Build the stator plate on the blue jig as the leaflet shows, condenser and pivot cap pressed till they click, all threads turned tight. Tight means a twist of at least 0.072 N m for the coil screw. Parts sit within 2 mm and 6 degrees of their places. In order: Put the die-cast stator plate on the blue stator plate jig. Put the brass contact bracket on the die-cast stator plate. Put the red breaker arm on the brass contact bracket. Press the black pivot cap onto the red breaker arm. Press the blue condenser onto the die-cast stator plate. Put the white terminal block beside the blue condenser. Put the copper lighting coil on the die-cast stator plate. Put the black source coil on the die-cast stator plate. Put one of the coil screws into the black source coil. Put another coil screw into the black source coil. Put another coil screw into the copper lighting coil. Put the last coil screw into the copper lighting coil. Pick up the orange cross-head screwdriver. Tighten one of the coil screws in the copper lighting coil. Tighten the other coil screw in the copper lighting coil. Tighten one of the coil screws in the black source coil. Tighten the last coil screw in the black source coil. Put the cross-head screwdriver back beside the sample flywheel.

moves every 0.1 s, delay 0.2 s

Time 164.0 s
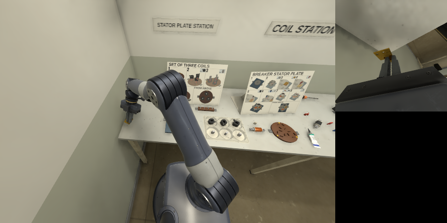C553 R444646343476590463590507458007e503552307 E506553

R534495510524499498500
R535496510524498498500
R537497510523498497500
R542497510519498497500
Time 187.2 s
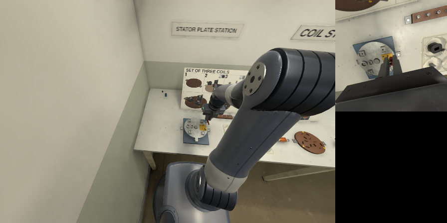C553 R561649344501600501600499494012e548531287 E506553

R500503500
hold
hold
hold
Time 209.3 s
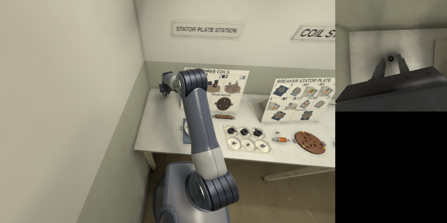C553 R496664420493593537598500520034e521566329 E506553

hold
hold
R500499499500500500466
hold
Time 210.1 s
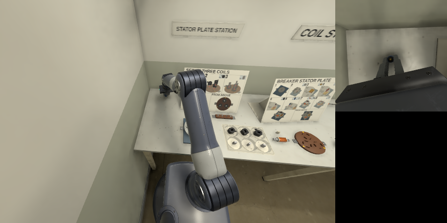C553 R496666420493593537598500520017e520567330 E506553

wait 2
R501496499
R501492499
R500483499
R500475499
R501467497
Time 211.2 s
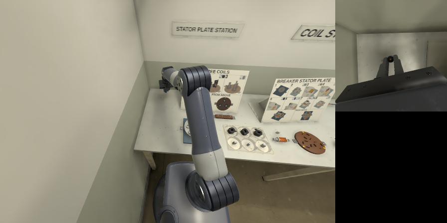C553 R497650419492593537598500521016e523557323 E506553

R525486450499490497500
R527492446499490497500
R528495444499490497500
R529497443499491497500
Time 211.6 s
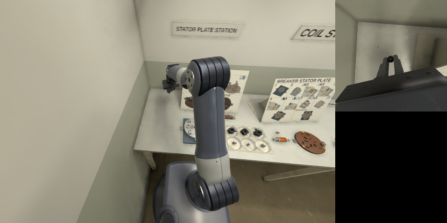C553 R506642401491593535594497533016e529543308 E506553

R528498443498492497500
R528500442498492497500
R528501442499491499500
R528503443499491502500
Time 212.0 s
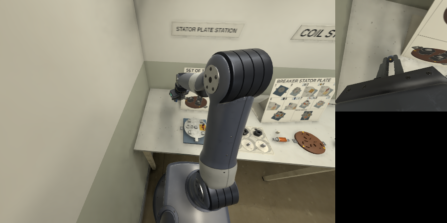C553 R519642374491594532588493547016e536533291 E506553

R527505444499490504500
R524508449500490505500
R519511458500492505500
R513515471500494504500
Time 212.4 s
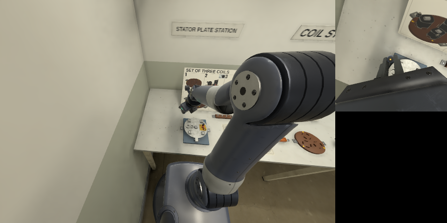C553 R529643353483594530581496558016e541528275 E506553

R508518482
R504518493
R501516498499499500500
R501512499
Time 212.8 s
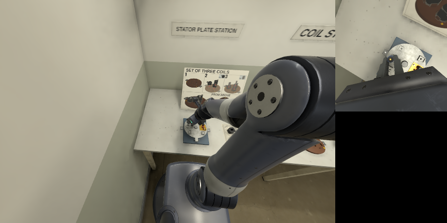C553 R534651342476593529577500564016e543528276 E506553

R501507500
R500503500
hold
hold
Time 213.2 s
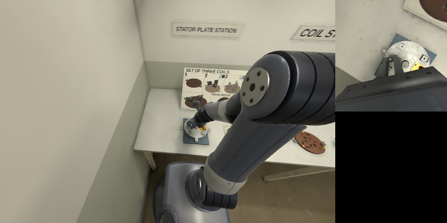C553 R534655341476593528576500565016e544529281 E506553

hold
hold
hold
R500500500
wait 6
R500501500
hold
R500501500
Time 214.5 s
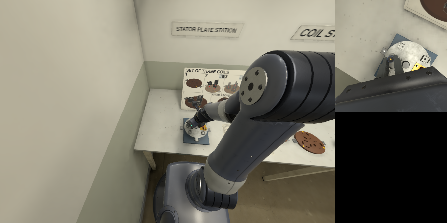C553 R534655342476593528576500565016e544529281 E506553

R500501500
R500502500
R500503501
R499503501
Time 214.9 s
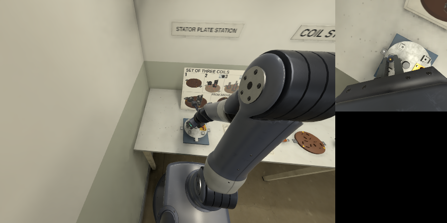C553 R534656342476593528576500565016e544529282 E506553

R499503501
R500502500
R501503500
R501504500
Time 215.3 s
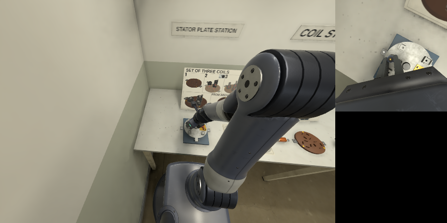C553 R534657342476593528576500565016e544530284 E506553

R500503500
R500503499
R500503499
hold
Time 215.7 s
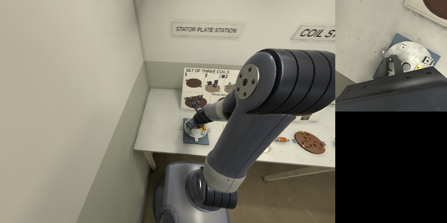C553 R534659342476593528576500565016e544530285 E506553

R500502500500500500500
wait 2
R500503500
R500504500
R500505500
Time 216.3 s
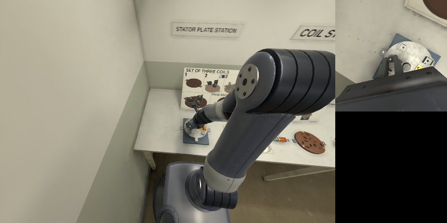C553 R534659342476593529576500565016e544530286 E506553

R500507500
R500509501
R499510501
hold
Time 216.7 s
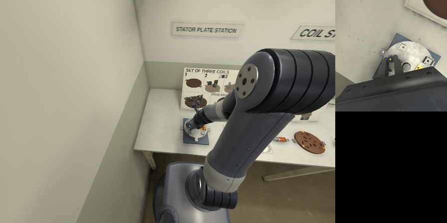C553 R534659343475592529576500565017e544531287 E506553

R499509501
hold
hold
R499507501
R500506500
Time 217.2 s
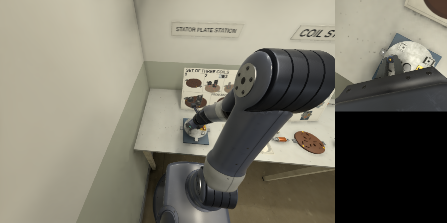C553 R534660343475592529576500565016e544531287 E506553

R500504500
R500502500
R500500500
hold
R500499499
hold
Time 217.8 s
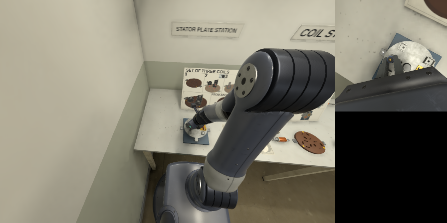C553 R534660342476593529576500565016e544531286 E506553

hold
R501500500500500500510
R501500500500500500508
hold
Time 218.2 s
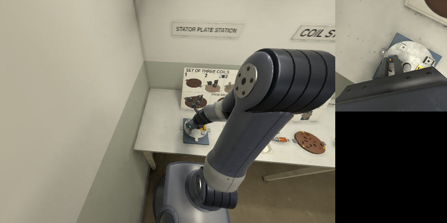C553 R533660342476593528576500565018e544531286 E506553

hold
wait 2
R500497499
R501493500
R502485500500501500500
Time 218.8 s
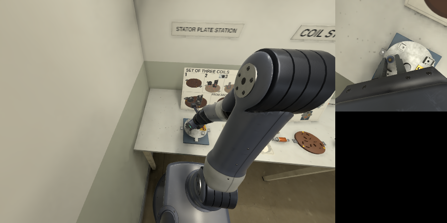C553 R534659342476593528576500565024e544531286 E506553

R506479500500502499500
R517477499499505497500
R530478499498509496506
R544484499497513494500
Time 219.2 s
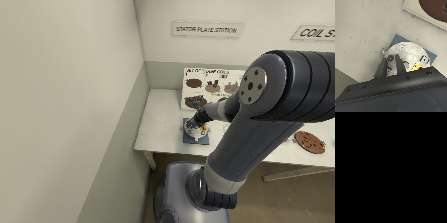C553 R537651342479593529579499562024e544528277 E506553

R555489499497516492500
R561492499498518491500
R563493500498519490500
R564494499499518491500
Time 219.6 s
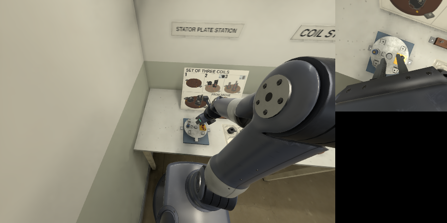C553 R556646342492596528589494546030e546527271 E506553

R563495499500517492500
R563497499500515494500
R563499499500514496500
R564500499500513497500
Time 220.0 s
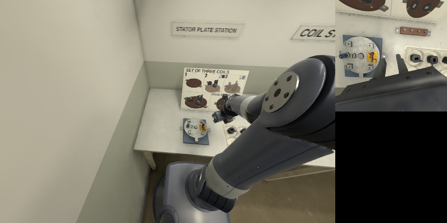C553 R583643341511596527596483522030e550528274 E506553

R564500498500512498500
R564500498500512498500
R565501499501512498500
R563501499501512499500
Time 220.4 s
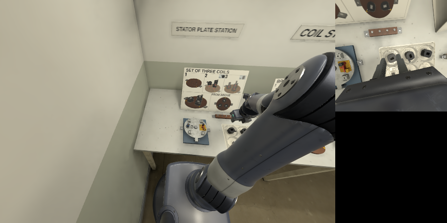C553 R610643341518595524598480503030e561531279 E506553

R563502499502512499500
R563504499503512501500
R563505500505513503500
R563507500506513504500
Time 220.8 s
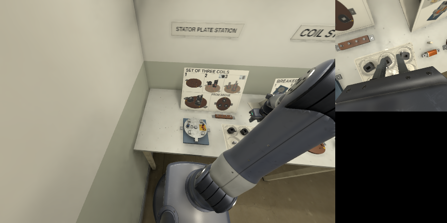C553 R637643340523595523597480485030e575537285 E506553

R563508500507514505500
R559509500507514506500
R557510500507513506500
R546512500506510505500
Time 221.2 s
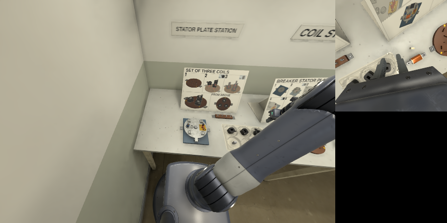C553 R664646340521594526593490465030e593549288 E506553

R535515499505508503500
R519516500503504501500
R508516500501502501500
R502512500
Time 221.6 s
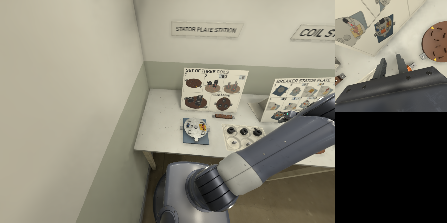C553 R683652340518593531587499451030e605561289 E506553

R500507500
hold
R498501500
hold
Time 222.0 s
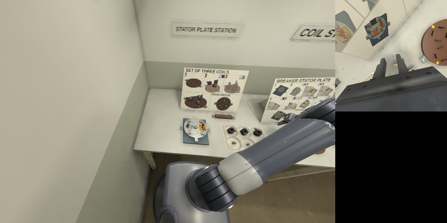C553 R684657341517593531587500451030e607563289 E506553

R499499499
hold
hold
hold
R498499499
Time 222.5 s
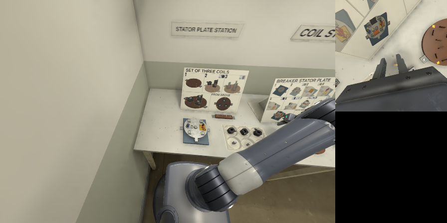C553 R684657340517593531587500451030e607563289 E506553

hold
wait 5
R498500497501501500500
R497502494500503500500
R496506489500505500500
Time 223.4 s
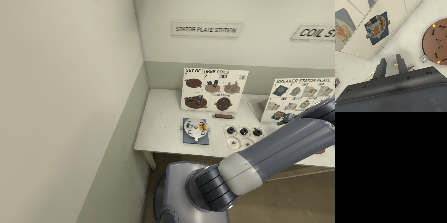C553 R683657340518593532587500450030e606562289 E506553

R496509486500506499500
R496512486500506499500
R497513490500505500500
R498513495
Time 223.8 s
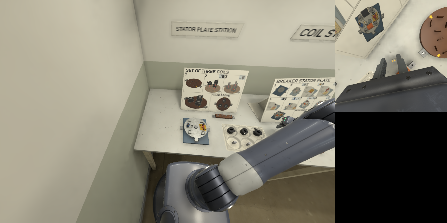C553 R682661335521593530582500443030e606561287 E506553

R499512498
R499508500
R499505500
hold
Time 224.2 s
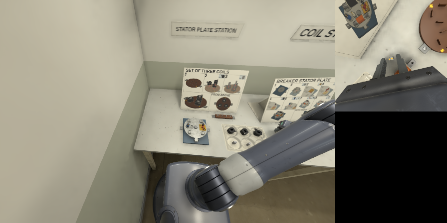C553 R682666334521593529581500442030e607563287 E506553

hold
R499499500500500500469
hold
hold
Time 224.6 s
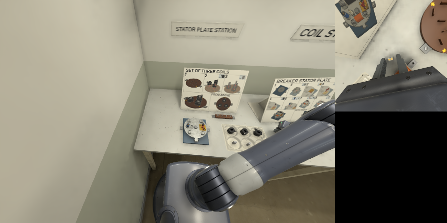C553 R682667334521593529581500442030e607563288 E506553

hold
hold
hold
hold
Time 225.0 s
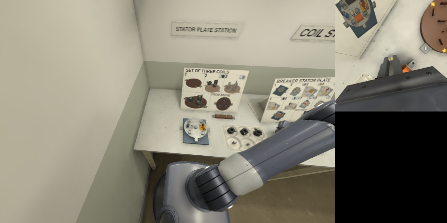C553 R682667334521593529581500442013e607563288 E506553

hold
R499497499
R499494499
R499487500
R500480500
R500472500
R500468499
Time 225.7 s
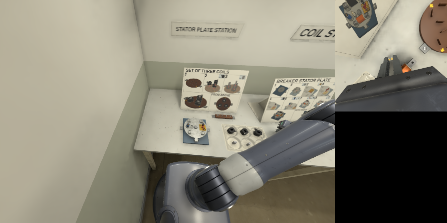C553 R682663334521593530581500442013e606561287 E506553

R499468500
R499473500
R499480500
R500488500
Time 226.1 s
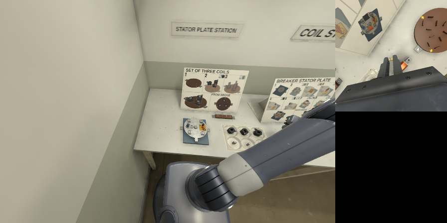C553 R682650334521593530581500442013e602555285 E506553

R500494500
hold
hold
hold
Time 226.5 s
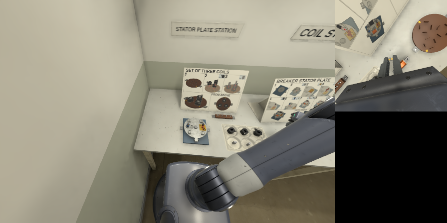C553 R682646334521593529581500442013e601554285 E506553

hold
R499500500
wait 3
B500498500
B499492500
B498482500
B497472500
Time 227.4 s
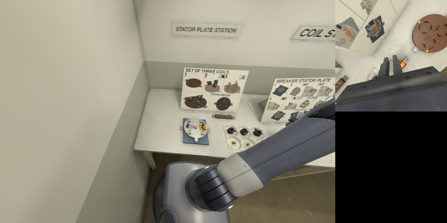C553 R682646334521593529581500442013e601554285 E506553

B496463500
B495456500
B494449500
B493443500
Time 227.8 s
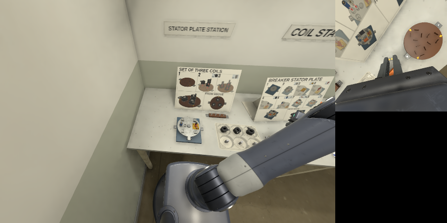C553 R682646334521593529581500442013e601554285 E506553

B493438500
B493433500
B492431500
B492432500
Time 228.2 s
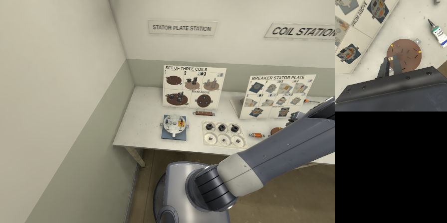C553 R682646334521593529581500442013e601554285 E506553

B492432501
B493433500
B493437500
B493441500
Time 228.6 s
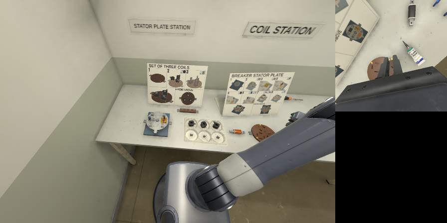C553 R682646334521593529581500442013e600554285 E506553

B494446500
B495452500
B496461500
B496469500
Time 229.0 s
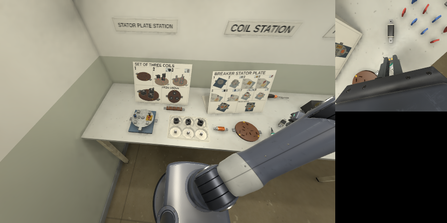C553 R681646334521593529581500442013e600554285 E506553

B497480500
B499488500
hold
hold
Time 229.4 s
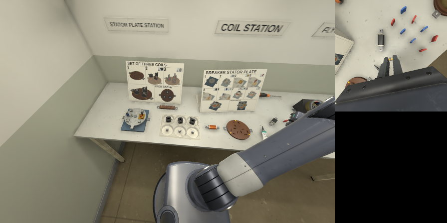C553 R681646334521593530581500442013e600554285 E506553

hold
hold
R493499500500498499500
R483497502499496499500
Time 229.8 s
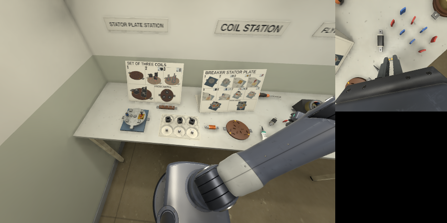C553 R682646334521593529581500442013e601554285 E506553

R469494504498493498500
R457493505496490497500
R445491506496487496500
R439491507495485497500
